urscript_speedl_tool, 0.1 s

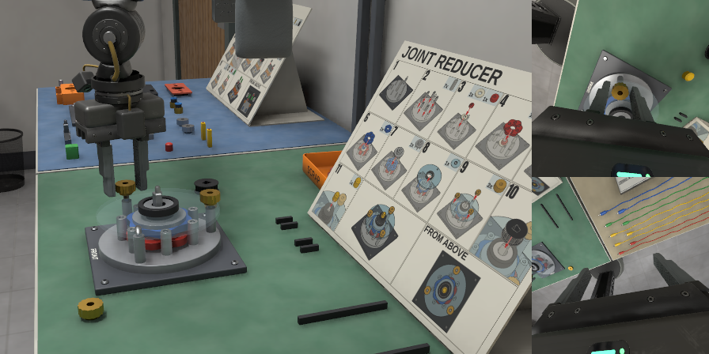R -10 28 303, 0 100 0, 15 0 -99, 110. L -195 316 842, 0 100 0, 83 0 56, 36. Base. Camera 398, 0 34 94, 100 -1 0

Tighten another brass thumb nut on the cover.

speedl(in_tool([0.000, 0.000, 0.000, 0.00, 0.00, 0.00]), a=5) # right
rq_move(0) # right
speedl(in_tool([-0.001, 0.000, -0.005, -0.02, -0.03, -2.12]), a=5) # left
rq_move(172) # left
set_base([0.000, 0.000, 0.00])
